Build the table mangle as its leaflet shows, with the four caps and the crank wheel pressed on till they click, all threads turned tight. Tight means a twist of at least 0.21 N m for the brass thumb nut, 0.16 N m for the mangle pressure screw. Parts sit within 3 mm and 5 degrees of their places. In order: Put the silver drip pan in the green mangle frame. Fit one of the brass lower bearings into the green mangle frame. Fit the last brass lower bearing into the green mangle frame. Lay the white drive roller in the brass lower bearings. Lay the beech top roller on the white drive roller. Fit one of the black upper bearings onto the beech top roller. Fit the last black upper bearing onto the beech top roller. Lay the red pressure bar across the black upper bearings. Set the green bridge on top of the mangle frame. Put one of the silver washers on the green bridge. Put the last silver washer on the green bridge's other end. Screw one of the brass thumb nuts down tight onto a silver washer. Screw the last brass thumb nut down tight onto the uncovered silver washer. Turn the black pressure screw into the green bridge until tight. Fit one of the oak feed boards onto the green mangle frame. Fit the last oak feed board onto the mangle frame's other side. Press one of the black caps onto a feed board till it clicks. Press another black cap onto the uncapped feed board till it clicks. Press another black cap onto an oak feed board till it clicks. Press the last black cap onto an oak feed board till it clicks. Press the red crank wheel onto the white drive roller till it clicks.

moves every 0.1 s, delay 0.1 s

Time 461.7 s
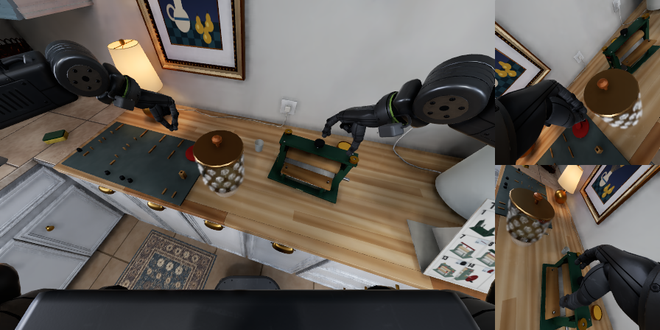C552 R559576329499600500452500588062t513502605i520577606m505577605r492534556l482533550e630544259 L449576342506600496445500416000t512464604i520458605m505456605r492465551l482466546e384538271 E500552

B509559525
R500499498 B510562526
B510564527
B509564527
B509561527
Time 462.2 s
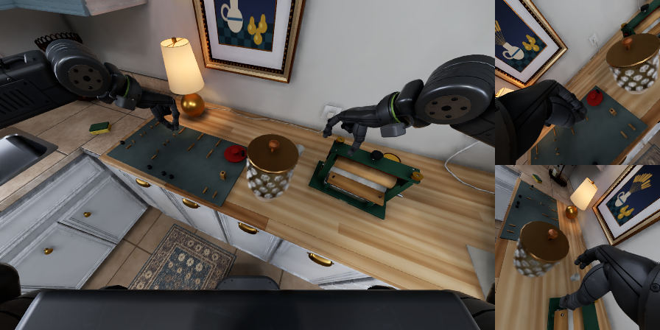C552 R560576329499600500452500588062t513502605i520577606m505577605r492534556l482533550e632545258 L450575342506600496445500416000t512464604i520458605m505456605r492465551l482466546e386538271 E500552

R500499497 B509559526
B509555523
B508548520
B507541518
B505533514
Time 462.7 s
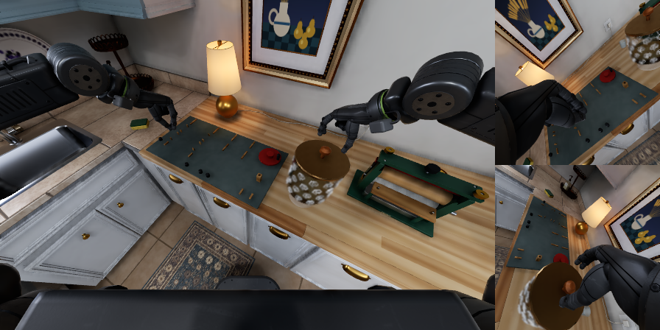C552 R556576332500600500452500588062t513502605i520577606m505577605r492534556l482533550e627544267 L447576346507600496445500416000t512464604i520458605m505456605r492465551l482466546e382540275 E500552

B503523510
B502513506
hold
hold
hold
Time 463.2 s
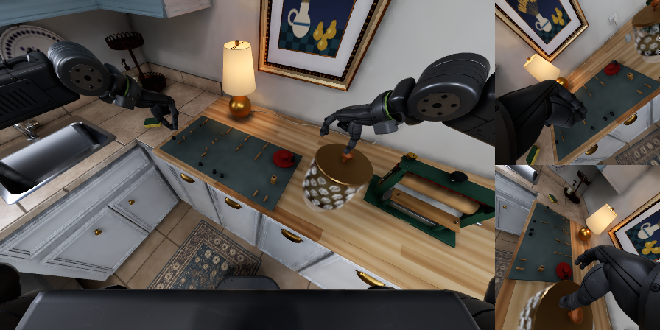C552 R557576331499600501452499588062t513502605i520577606m505577605r492534556l482533550e624544267 L448575345506600496445500416000t512464604i520458605m505456605r492465551l482466546e379539276 E500552

hold
hold
hold
hold
hold
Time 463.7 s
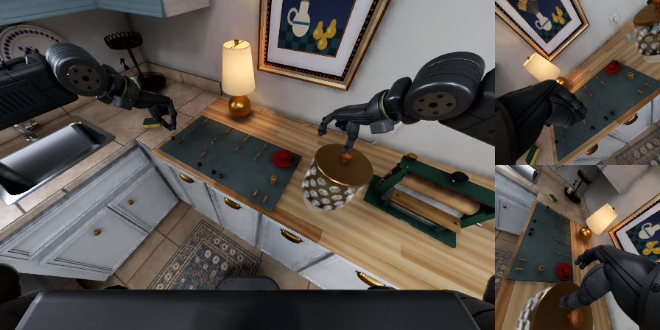C552 R556576331499600500452499588062t513502605i520577606m505577605r492534556l482533550e624544267 L447576345507600496445500416000t512464604i520458605m505456605r492465551l482466546e379540274 E500552

hold
hold
hold
hold
hold
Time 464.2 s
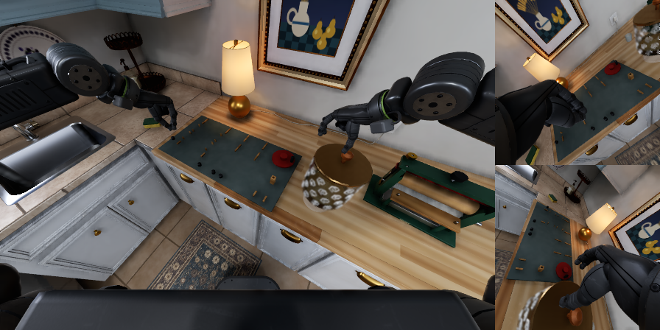C552 R556576331499600500452499588062t513502605i520577606m505577605r492534556l482533550e623544267 L447576345506600496445500416000t512464604i520458605m505456605r492465551l482466546e378540274 E500552

R498501501 L500515506t501497499i500502499
L503529511499500499500t500503500i500496501m500496500r500500501l500500501
L505546516498499498500t500513501i501487502m500487501r500501503l500501502
L506557520498499497500t500519500i500482500m500483500l500502503
L507563522498499497500i500483500m500485500r500501503l500501502e511512521
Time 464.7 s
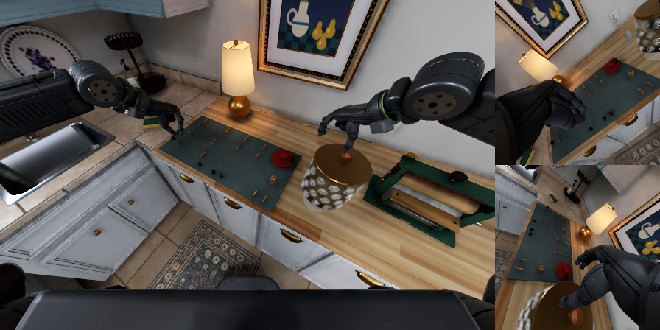C552 R556576331499600500452499588062t513502605i520577606m505577605r492534556l482533550e623544268 L448585348508600495446500416008t512471605i520451607m505449606r492466553l482467547e379542277 E500552

L507566522499499497500t500510500i499490499r500500502
L508566522499499497500l500499501
L508566522499499497500
L508567522499499497500
L507567523499499497500e522524526
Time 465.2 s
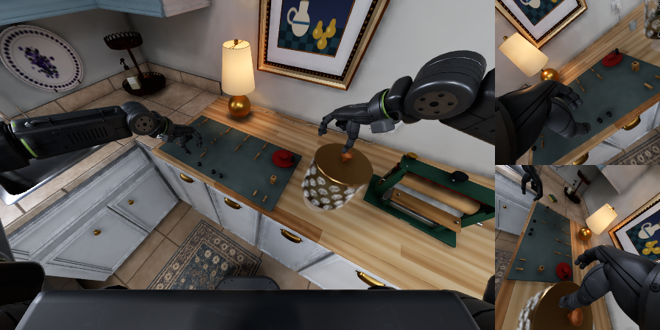C552 R556575331499600500452499588062t513502605i520577606m505577605r492534556l482533550e623544268 L452611357512599492447500415034t512484605i520438606m505437605r492466555l482467550e385549287 E500552

L507567524499499497500e524526525
L506567524499499498500e528529526
L506566524499499498500e528533521
L505562522499499498500e529534519
L504551519499499498500
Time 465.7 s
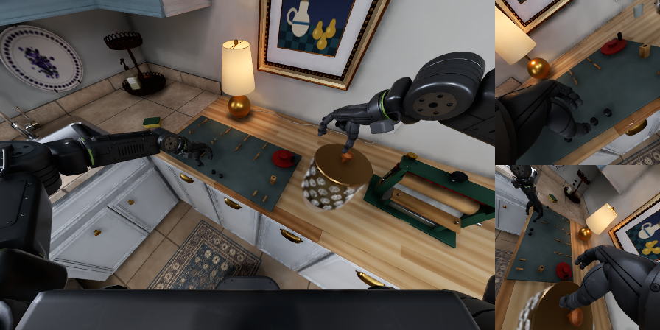C552 R556576331499600500452499588062t513502605i520577606m505577605r492534556l482533550e623544267 L456639365516598490448500415034t512484605i520438606m505437605r492466555l482467550e395563297 E500552

L503540516
L500526511500499499500
L499514508
hold
hold
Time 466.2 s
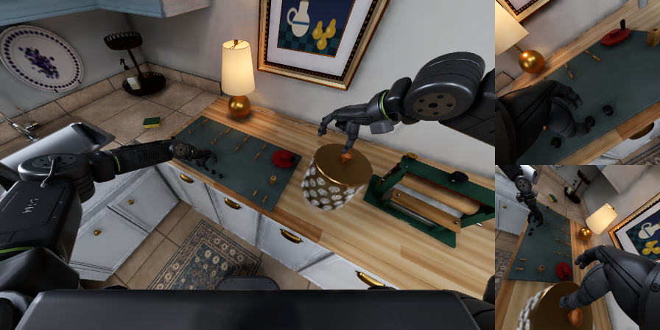C552 R556576331499600500452499588062t513502605i520577606m505577605r492534556l482533550e623544267 L457651369518598489448500414034t512484605i520438606m505437605r492466555l482467550e402574300 E500552

hold
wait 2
L497504504
L497505506
hold
hold
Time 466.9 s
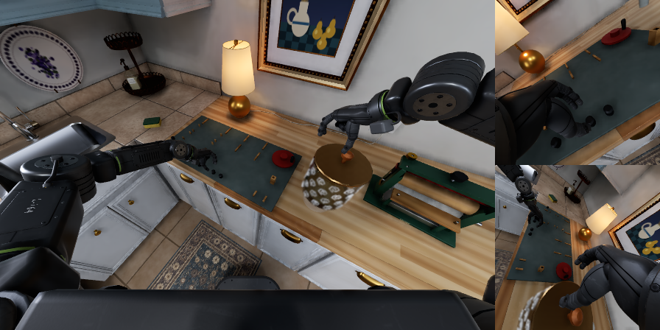C552 R556576331499600500452499588062t513502605i520577606m505577605r492534556l482533550e623544267 L457651370518598489449500414034t512484605i520438606m505437605r492466555l482467550e402575300 E500552

L497503505
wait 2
L497504504
L498510504
L498516504
L499521504
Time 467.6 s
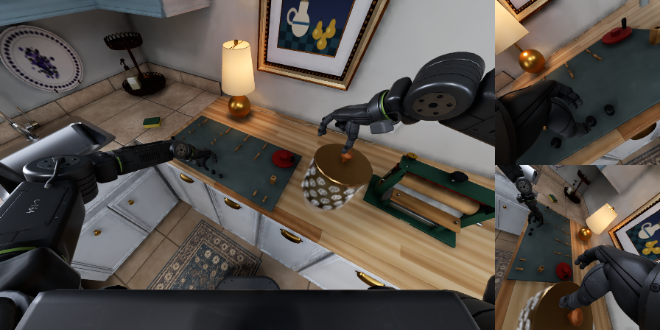C552 R556576331499600500452499588062t513502605i520577606m505577605r492534556l482533550e623544267 L457652370518598489449500414034t512484605i520438606m505437605r492466555l482467550e403576300 E500552

L498523504
L499523503500501500500
L498522503
L498517503
hold
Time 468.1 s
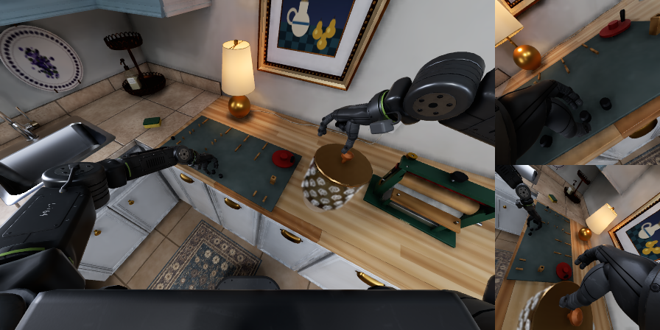C552 R556576331499600500452499588062t513502605i520577606m505577605r492534556l482533550e623544267 L457660370518598489448500415034t512484605i520438606m505437605r492466555l482467550e406582300 E500552

hold
hold
hold
Rt500504500i500495500m500495500 Lt500493500i500506500m500505500
Rt500510500i500490500m500489500
Rt500511500i500489500m500488500 Lt500493500i500506500m500505500
